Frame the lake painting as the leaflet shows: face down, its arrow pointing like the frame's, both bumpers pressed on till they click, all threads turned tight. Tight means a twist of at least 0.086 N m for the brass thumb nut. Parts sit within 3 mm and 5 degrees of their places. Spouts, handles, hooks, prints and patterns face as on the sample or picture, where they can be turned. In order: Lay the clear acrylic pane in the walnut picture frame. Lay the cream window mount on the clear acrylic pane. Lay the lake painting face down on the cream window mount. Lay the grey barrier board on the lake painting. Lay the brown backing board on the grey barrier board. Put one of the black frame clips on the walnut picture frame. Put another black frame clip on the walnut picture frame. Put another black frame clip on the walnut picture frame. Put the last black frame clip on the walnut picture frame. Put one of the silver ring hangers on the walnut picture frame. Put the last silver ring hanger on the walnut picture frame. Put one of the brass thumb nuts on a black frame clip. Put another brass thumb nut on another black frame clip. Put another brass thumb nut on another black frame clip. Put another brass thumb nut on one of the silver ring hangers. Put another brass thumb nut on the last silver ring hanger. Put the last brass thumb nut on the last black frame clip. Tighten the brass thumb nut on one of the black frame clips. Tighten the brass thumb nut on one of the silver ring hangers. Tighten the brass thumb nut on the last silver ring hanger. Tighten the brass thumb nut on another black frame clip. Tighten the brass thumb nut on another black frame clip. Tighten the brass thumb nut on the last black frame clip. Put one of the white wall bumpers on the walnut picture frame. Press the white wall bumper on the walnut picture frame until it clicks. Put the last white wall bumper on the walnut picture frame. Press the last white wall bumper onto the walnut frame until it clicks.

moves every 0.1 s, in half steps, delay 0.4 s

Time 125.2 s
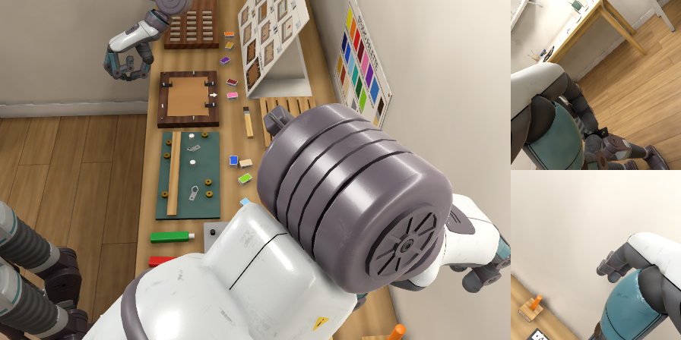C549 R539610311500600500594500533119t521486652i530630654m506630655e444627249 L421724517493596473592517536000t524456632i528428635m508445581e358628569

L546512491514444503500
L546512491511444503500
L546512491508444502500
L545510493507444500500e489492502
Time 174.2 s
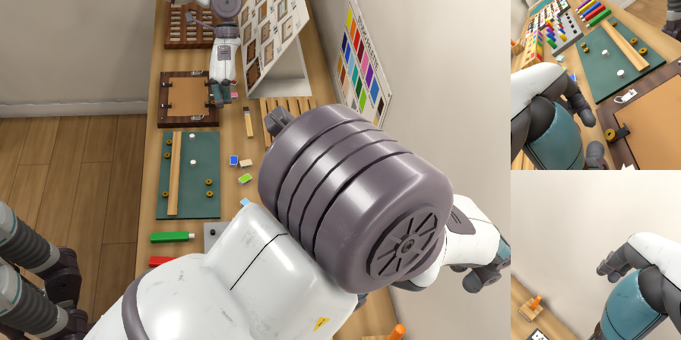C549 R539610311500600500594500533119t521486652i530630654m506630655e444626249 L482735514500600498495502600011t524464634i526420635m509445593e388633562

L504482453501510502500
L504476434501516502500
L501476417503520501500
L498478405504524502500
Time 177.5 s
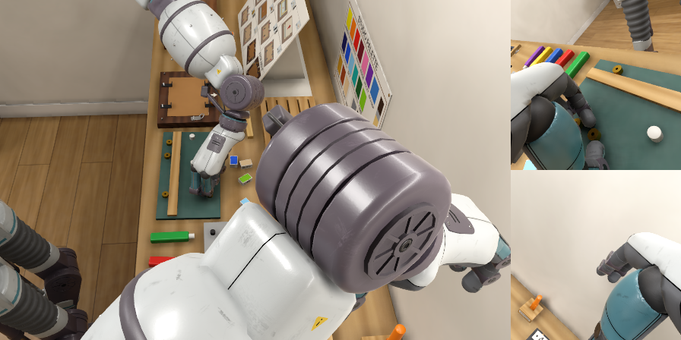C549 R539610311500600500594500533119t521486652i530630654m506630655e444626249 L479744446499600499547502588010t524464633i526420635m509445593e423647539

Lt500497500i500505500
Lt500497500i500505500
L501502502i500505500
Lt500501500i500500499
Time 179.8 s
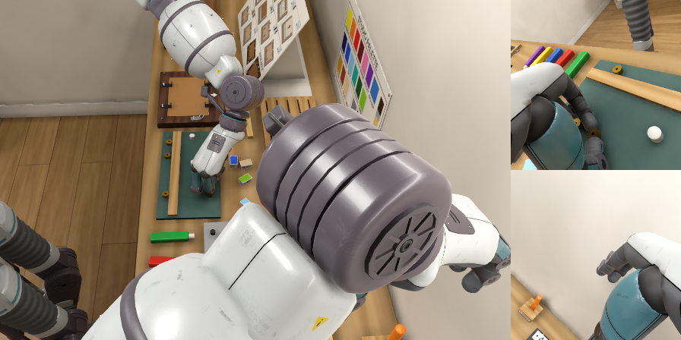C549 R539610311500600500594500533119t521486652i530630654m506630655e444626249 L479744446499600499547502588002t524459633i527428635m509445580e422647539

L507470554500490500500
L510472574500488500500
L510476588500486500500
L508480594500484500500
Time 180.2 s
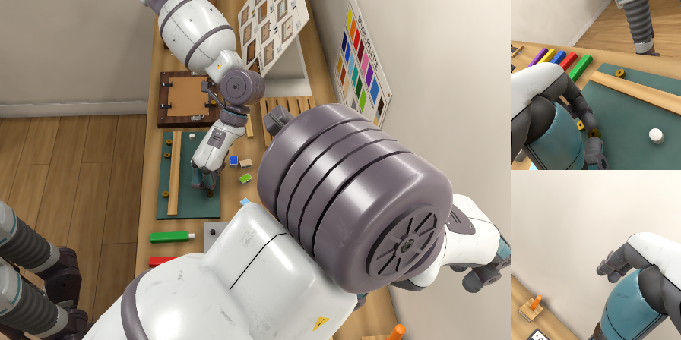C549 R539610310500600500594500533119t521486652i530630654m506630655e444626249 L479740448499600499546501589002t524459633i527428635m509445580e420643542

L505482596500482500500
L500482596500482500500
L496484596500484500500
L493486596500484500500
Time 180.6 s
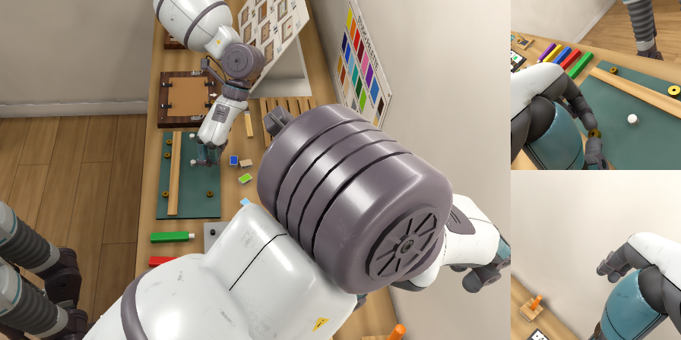C549 R539610311500600501594500533119t521486652i530630654m506630655e444627249 L481734465500600499537501593002t524459633i527428635m509445580e411639550

L493488596501484502500e453476527
L491492597501484502500e455478523
L491496597500484500500e454484521
L491502597500484500500
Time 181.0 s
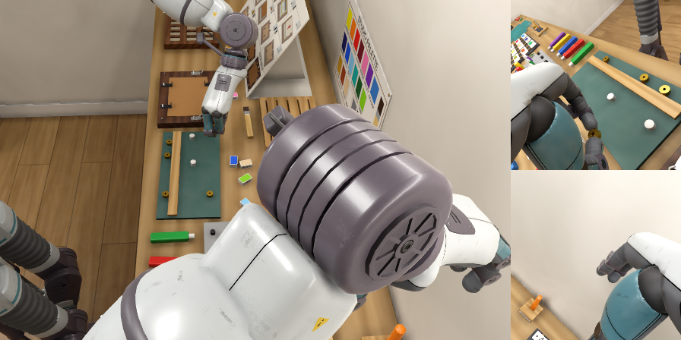C549 R539610311500600501594500533119t521486652i530630654m506630655e444627249 L482730486500600498524502597002t524459633i527428635m509445580e399635558

L493508596500484500500
L498512595502482499500
L502518591502484499500
L505522581500486500500
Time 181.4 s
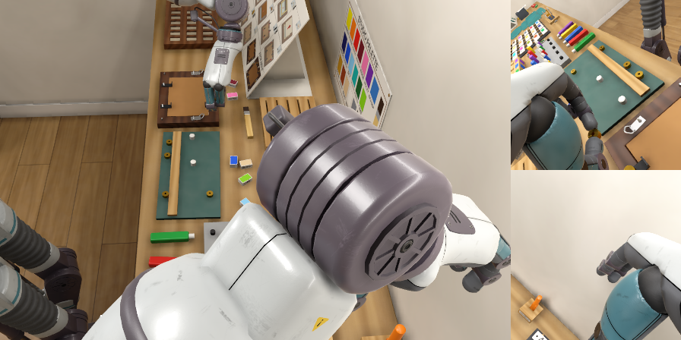C549 R539610311500600500594500533119t521486652i530630654m506630655e444627249 L480728507500600498512502599002t524459633i527428635m509445580e389631563

L505524562501488502500
L504524545503492501500
L506516525502496499500
L504510510
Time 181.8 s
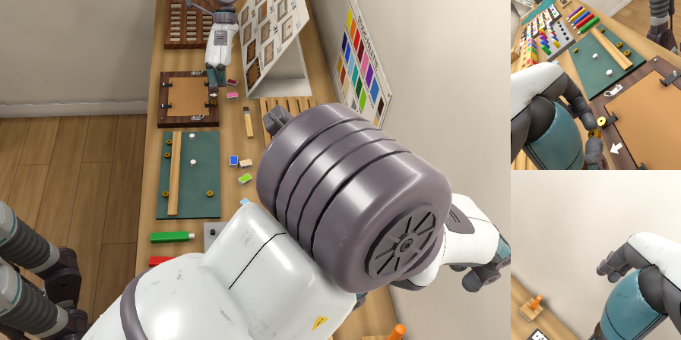C549 R539610311500600500594500533119t521486652i530630654m506630655e444627249 L480731528500600498500502600002t524459633i527428635m509445580e384632564

hold
hold
hold
L492502498
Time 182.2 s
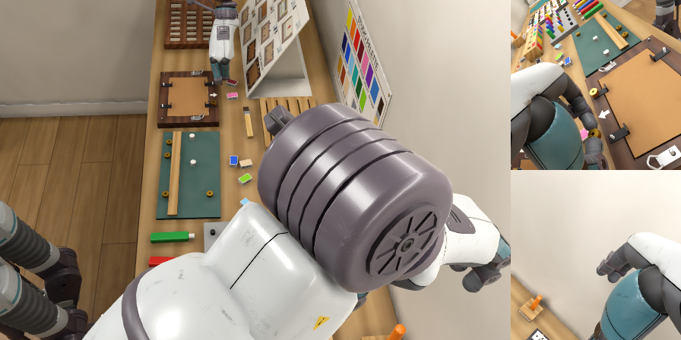C549 R539610311500600500594500533119t521486652i530630654m506630655e444626249 L481736536500600498494502600002t524459633i527428635m509445580e385634563

L485504498
L481506500
L483506499
L488506500
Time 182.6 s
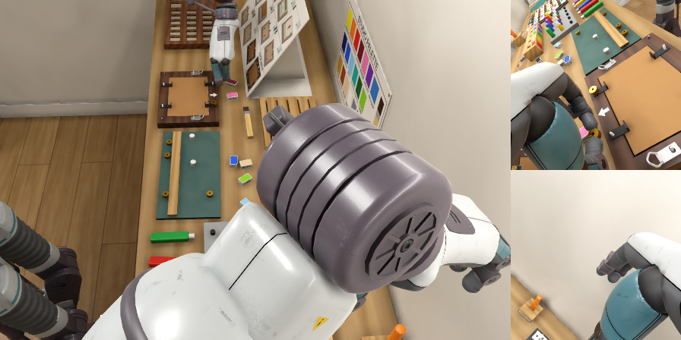C549 R539610311500600500594500533119t521486652i530630654m506630655e444626249 L481736536500600498495502600002t524459633i527428635m509445580e385634563

L494504499
L500504500
L500506500
L500506500
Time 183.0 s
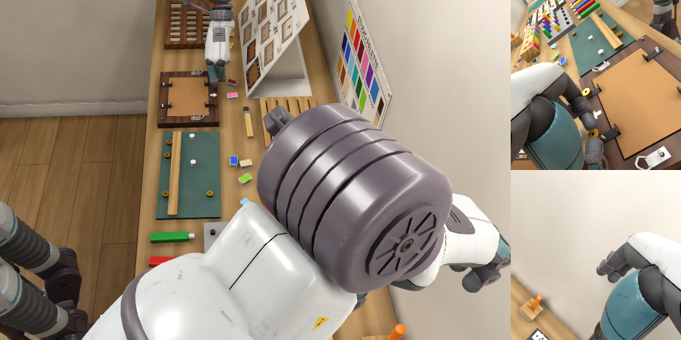C549 R539610311500600500594500533119t521486652i530630654m506630655e444626249 L477737536500600498495502600002t524459633i527428635m509445580e382634564

L500506500
L500508500
L500508500
Lt500499500i500501500
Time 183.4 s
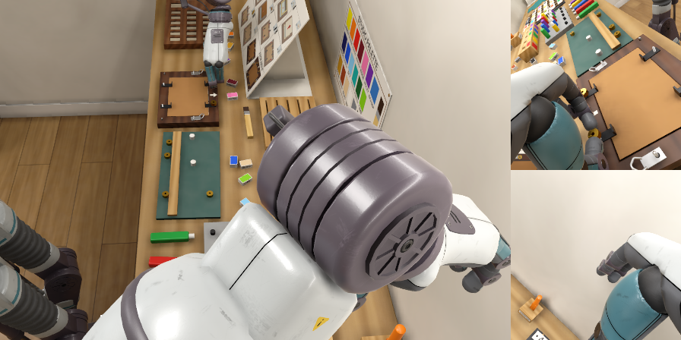C549 R539610311500600500594500533119t521486652i530630654m506630655e444626249 L477739536500600498495502600002t524459633i527428635m509445580e382634564

Lt500501500i500499500
hold
Lt500501500
Lt500502500i500499500
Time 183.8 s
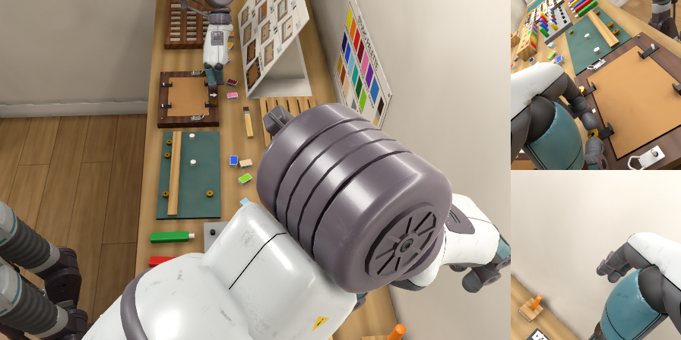C549 R539610311500600500594500533119t521486652i530630654m506630655e444626249 L477740536500600498495502600002t524459633i527428635m509445580e382635563

Lt500504500i499497500
Lt500505500i499493500m500501504
Lt500503500i499494500m500500507
Lt500501500m500501509
Li500499500m500500507
L500494500m500500505
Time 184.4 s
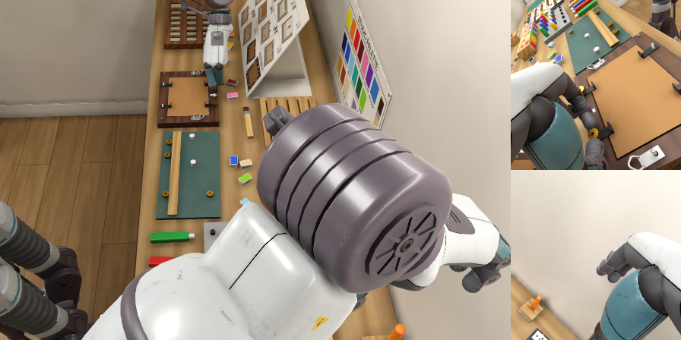C549 R539610311500600500594500533119t521486652i530630654m506630655e444626249 L477740536500600498495502600007t524462633i526424635m509445581e382635564

L500486500m500500503
L507480500
L514478501
L517484501
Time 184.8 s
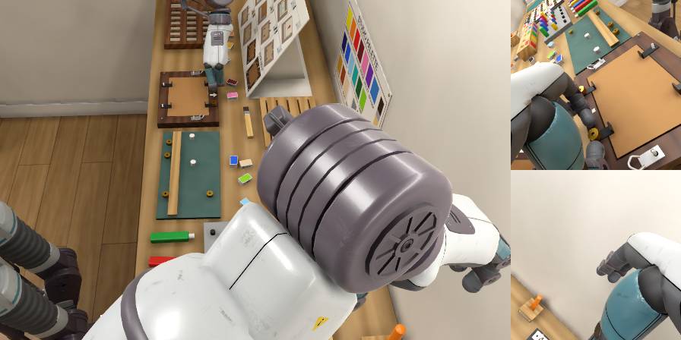C549 R539610311500600500594500533119t521486652i530630654m506630655e444626249 L477740536500600498495502600011t524464633i526419635m509446590e382635564

L516490499m500500501
L509496499
hold
hold
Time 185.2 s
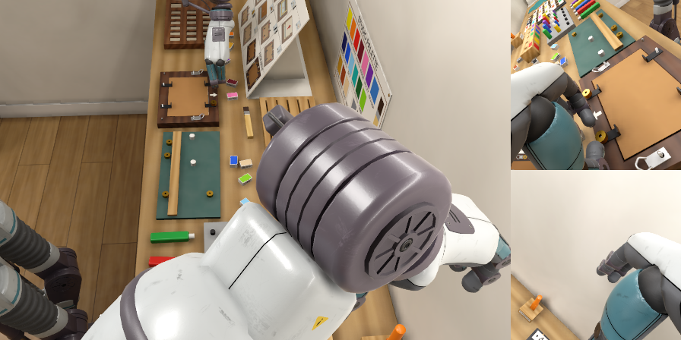C549 R539610311500600500594500533119t521486652i530630654m506630655e444626249 L479736536500600498495502600011t524464633i526419635m509446592e383633564

hold
L501498490
L504494476
L506486456e506488501
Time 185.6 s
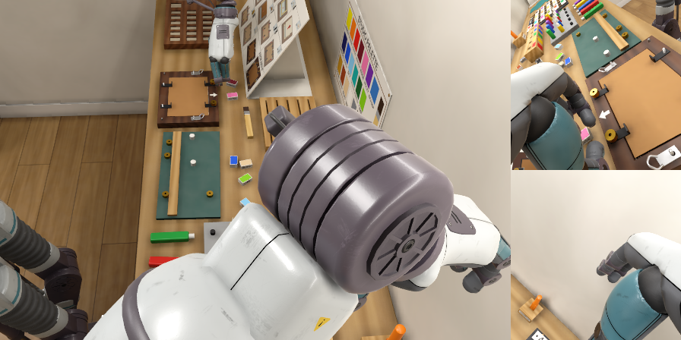C549 R539610311500600500594500533119t521486652i530630654m506630655e444626249 L481735536500600498495502600011t524464633i526419635m509446593e384633563

L506480438
L507478420
L503484409
L502484405
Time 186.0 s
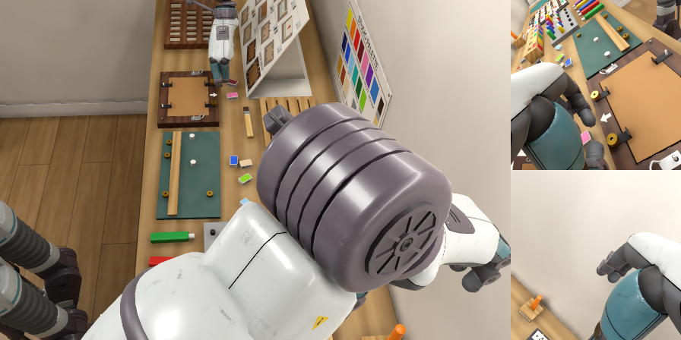C549 R539610311500600500594500533119t521486652i530630654m506630655e444626249 L481734532500600498494502600011t524464633i526419635m509446593e385632564

L502484405
L501490403497502499500
L499494402
L497498403
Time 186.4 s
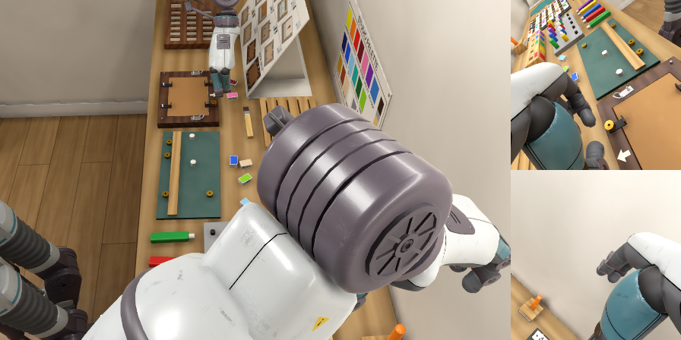C549 R539610311500600500594500533119t521486652i530630654m506630655e444626249 L482730514500600499495501600011t524464633i526419635m509446593e386631563

L499500402e533502489
L500502404
L500504404
L500508404500502500500
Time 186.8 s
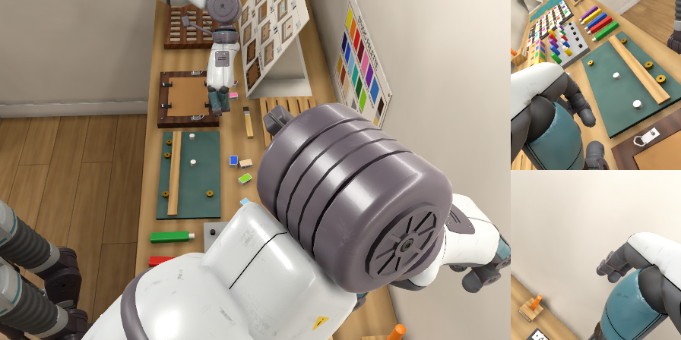C549 R539610311500600500594500533119t521486652i530630654m506630655e444626249 L482728493500600498495502600011t524464633i526419635m509446593e391632562

L501510403
L501514403
L504516404
L506520410
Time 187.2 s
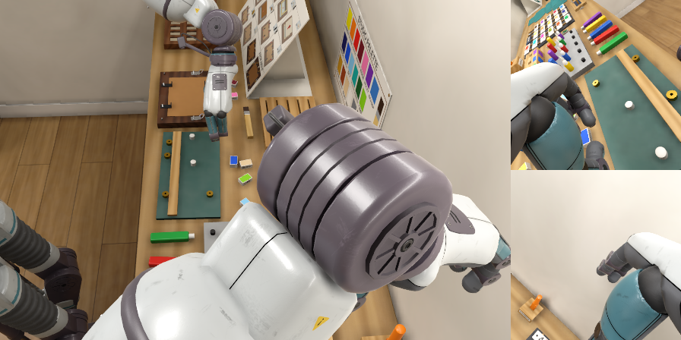C549 R539610311500600500594500533119t521486652i530630654m506630655e444626249 L481729472500600498495502600011t524464633i526419635m509446593e400634558

L506522419
L507524435e543516467
L504524453500502500500
L503518475
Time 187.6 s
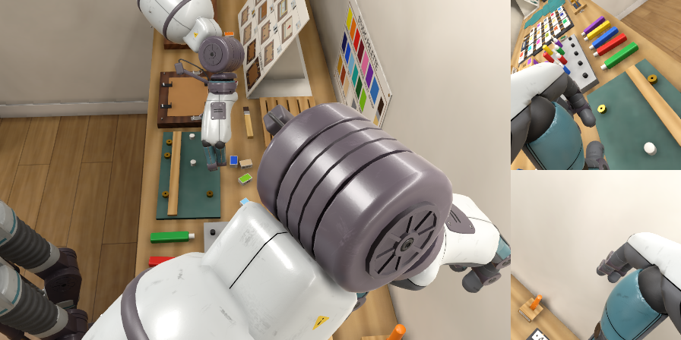C549 R539610311500600500594500533119t521486652i530630654m506630655e444626249 L482732451500600499496501600011t524464633i526419635m509446593e411638550

L500512488
L500506500
hold
L500500500
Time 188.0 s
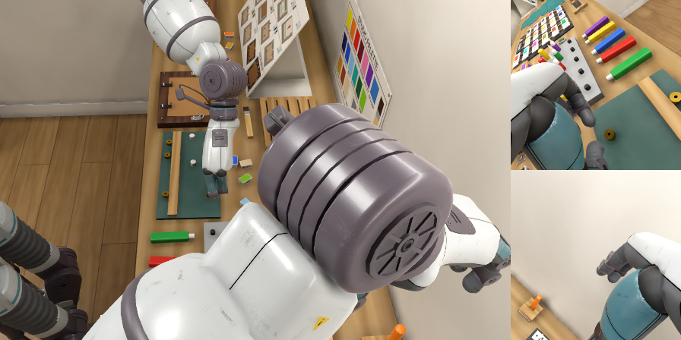C549 R539610310500600500594500533119t521486652i530630654m506630655e444626249 L483737438500600499497501600011t524464633i526419635m509446593e419642544

hold
hold
hold
L496504500
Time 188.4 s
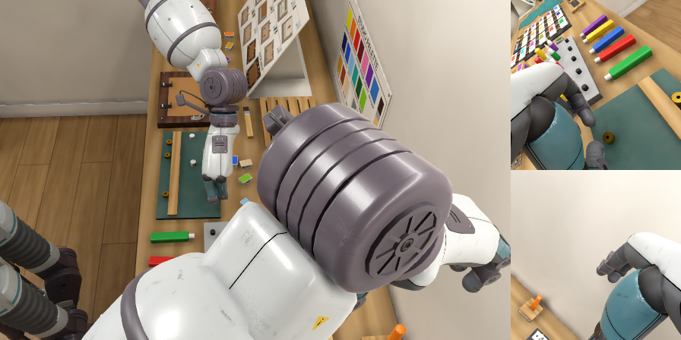C549 R539610311500600500594500533119t521486652i530630654m506630655e444626249 L482738437500600499497501600011t524464633i526419635m509446593e419642544

L489510502
L487518501
L491522501
L494522501
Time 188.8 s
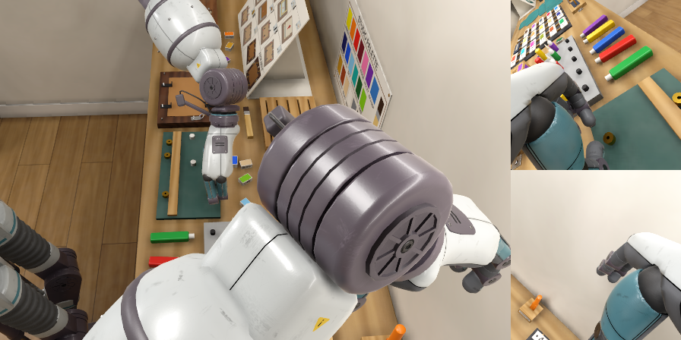C549 R539610311500600500594500533119t521486652i530630654m506630655e444626249 L482738437500600499497501600011t524464633i526419635m509446593e418642544

L497522499500498500500
L500516500
L500508500
hold
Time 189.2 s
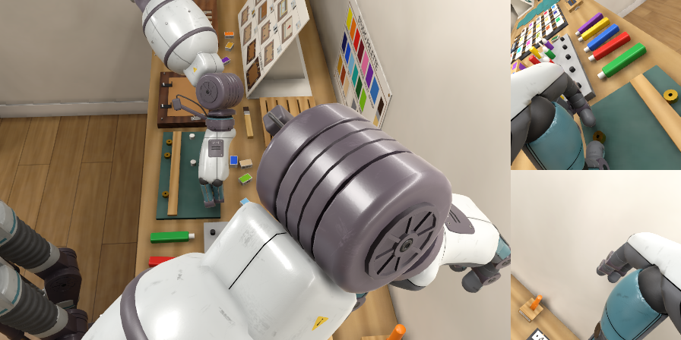C549 R539610311500600500594500533119t521486652i530630654m506630655e444626249 L480743437500600499497501600011t524464633i526419635m509446593e417644544

hold
L499502503t500498500i500502500m500500498
Lt500497500m500501496
hold
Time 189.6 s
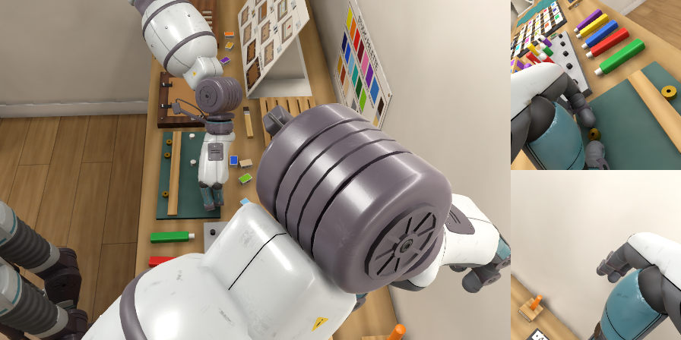C549 R539610311500600500594500533119t521486652i530630654m506630655e444626249 L480744437500600498496502600011t524464633i526420634m509446593e417645543

Li500502500m500500496
Lt500498499m500500496
Lm500500496
Lt500498500i500501500m500500496
L500500500t501497499i501503499m500500496
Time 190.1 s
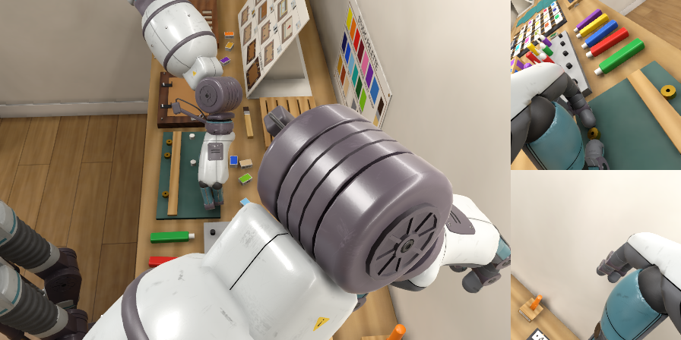C549 R539610311500600500594500533119t521486652i530630654m506630655e444626249 L480744438500600499496501600007t524462633i526422634m509447589e417645544

Lt501496499i501504499m500500496
Lt501496499i501504499m500500497
Lt500496499i500504499m500499497
hold
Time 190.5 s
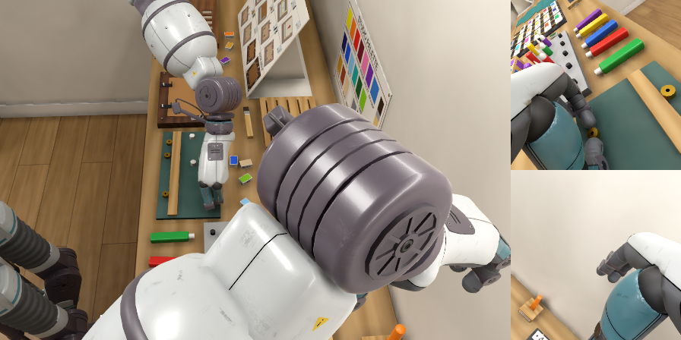C549 R539610311500600500594500533119t521486652i530630654m506630655e444626249 L480744437500600499496501600005t524460632i527423634m509446584e417645544

Li500503500m500499498
L500498500t500497500m500499499
L500492500m500499499
L499486503
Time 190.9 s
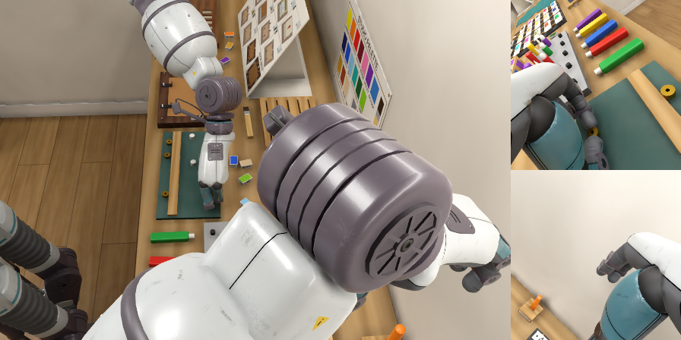C549 R539610311500600500594500533119t521486652i530630654m506630655e444626249 L480744438500600499496501600001t524457632i527426633m509446580e417645544

L500478507
L498474520
L498470539t501497499
L496472561m500500501
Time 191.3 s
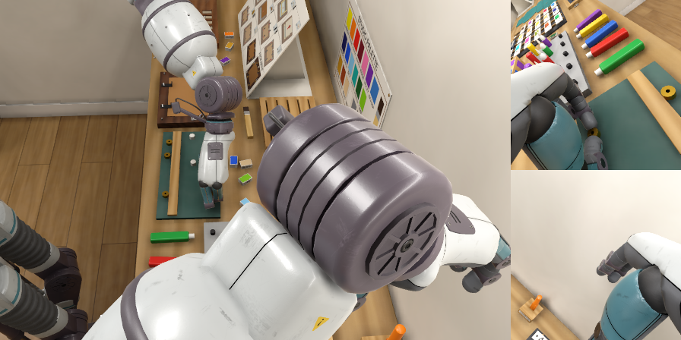C549 R539610311500600500594500533119t521486652i530630654m506630655e444626249 L480743438500600499496501600002t524457633i527426634m509445579e417644544

L493474580
L487480590
L486480596
L481482596
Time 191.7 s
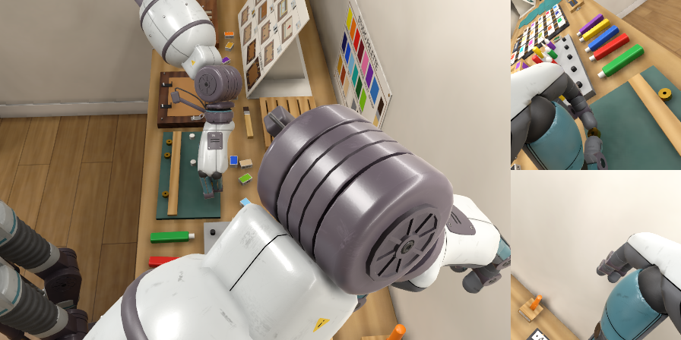C549 R539610310500600500594500533119t521486652i530630654m506630655e444626249 L480737444500600499496501600002t524457633i527426634m509444579e412640549

L476484595e439472535
L470486593501498502500e437472532
L468486593e435476528
L462488591e433478525
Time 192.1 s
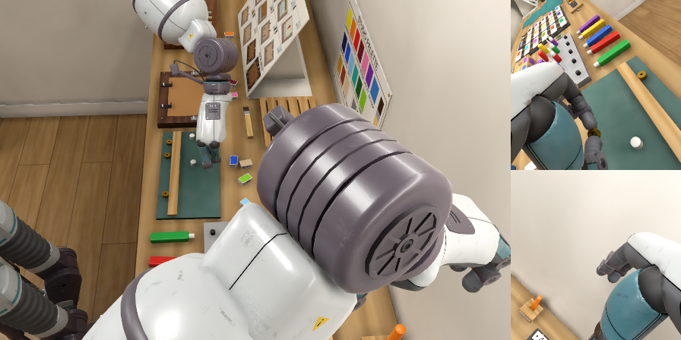C549 R539610311500600501594500533119t521486652i530630654m506630655e444627249 L477732464500600498496502600002t524457633i527426634m509444580e398636558

L457494590e434478522
L457494590500500500500m500500501
L456496588
L453502588
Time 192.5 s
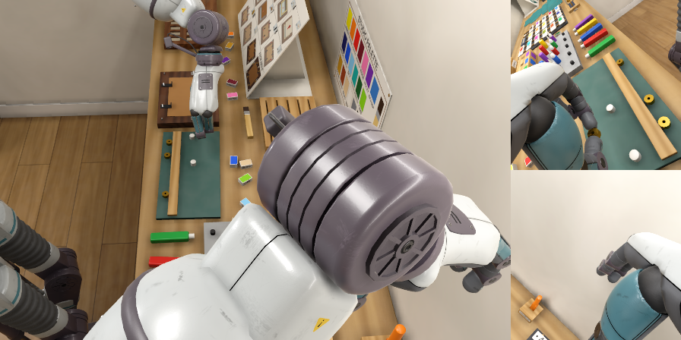C549 R539610311500600501594500533119t521486652i530630654m506630655e444627249 L471729484500600498495502600002t524457633i527426634m509444580e384630564

L452506586
L452510586
L454514585501498502500
L458518580
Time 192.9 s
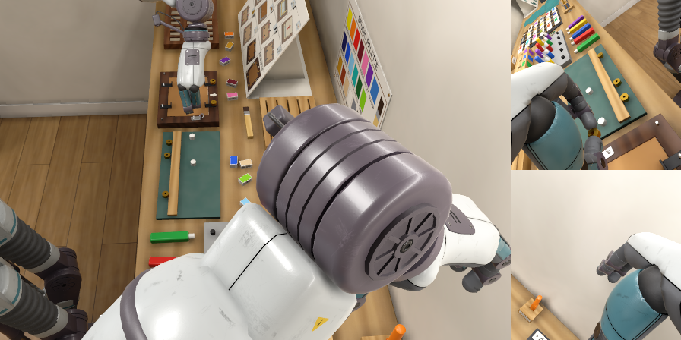C549 R539610311500600501594500533119t521486652i530630654m506630655e444627249 L461728504500600498495502600002t524457633i527426634m509444580e369626568

L462522572
L473524556e485492502
L483522537
L493516519
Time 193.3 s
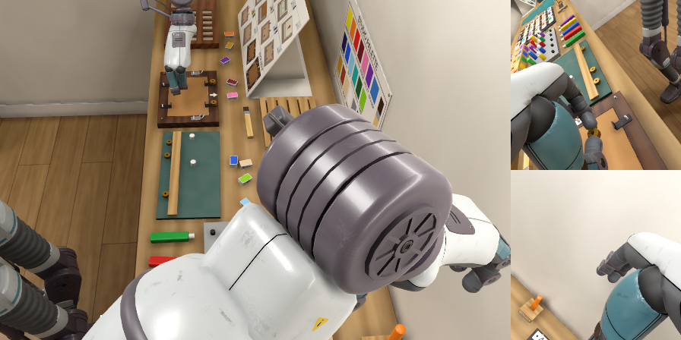C549 R539610311500600501594500533119t521486652i530630654m506630655e444627249 L451730523500600498494502600002t524457633i527426634m509444580e357624570

L497508507
L499504503
hold
hold
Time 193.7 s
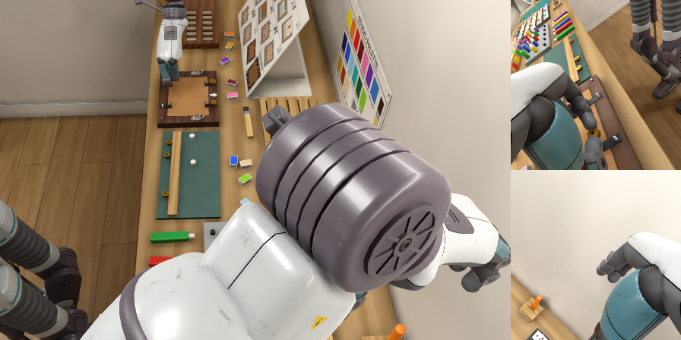C549 R539610311500600500594500533119t521486652i530630654m506630655e444626249 L446735534500600498494502600002t524457633i527426634m509444580e355624570

L493502497
L486506497
L483508496
L485506495
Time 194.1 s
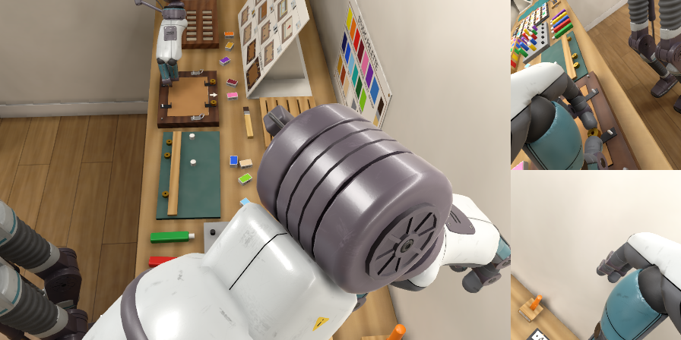C549 R539610311500600500594500533119t521486652i530630654m506630655e444626249 L446736534500600498495502600002t524457633i527426634m509444580e355624570

L489504497
L494504499
L499504498
L502506499
